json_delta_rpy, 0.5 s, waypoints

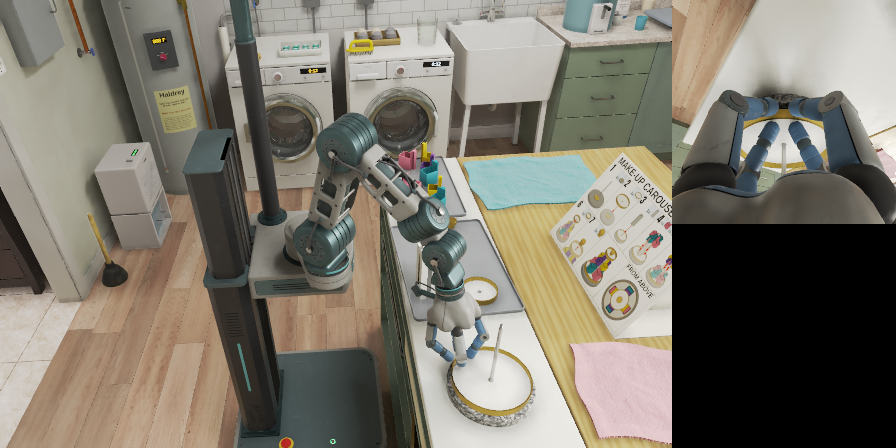R 388 -374 48, 16 -18 -97, 98 -5 17, 25, tips 0 -23 157, 21 0 157, 0 22 157, -22 0 157. Base. Camera 147 -1126 961, -1 81 -59, 100 -3 -5

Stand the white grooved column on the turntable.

{"arm": {"position": {"x": -0.1, "y": -0.1, "z": 10.9}, "thumb": {"thumb_x": 0.0, "thumb_y": 0.5, "thumb_z": 0.1}, "index": {"index_x": 0.6, "index_y": 0.0, "index_z": 0.8}, "middle": {"middle_x": 0.0, "middle_y": 0.5, "middle_z": 0.6}, "ring": {"ring_x": -0.3, "ring_y": 0.0, "ring_z": 0.1}}}
